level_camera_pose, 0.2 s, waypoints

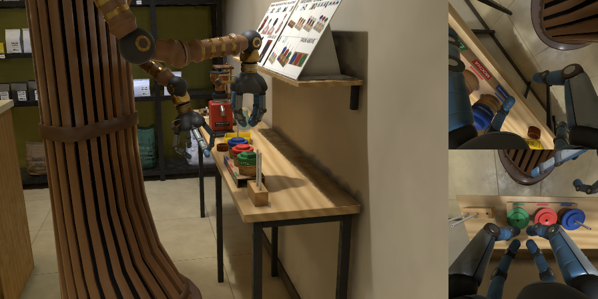R 79 347 1599, -4 100 2, 57 1 82, 25, tips 0 -23 179, 23 0 179, 0 22 179, -22 0 179. L -113 510 1747, 27 96 -3, -91 24 -34, 60, tips 0 40 171, 146 0 157, 0 -39 171, -143 0 160. Base. Camera 578, 0 27 96, 100 2 0
R520587650496600502557501582025t500500500i500500500m500500500r500500500 L472627687527596497409524466060t500500500i500500500m500500500r500500500 B500500500

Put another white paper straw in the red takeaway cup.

R521588636497600501557501582025 Lr496500496
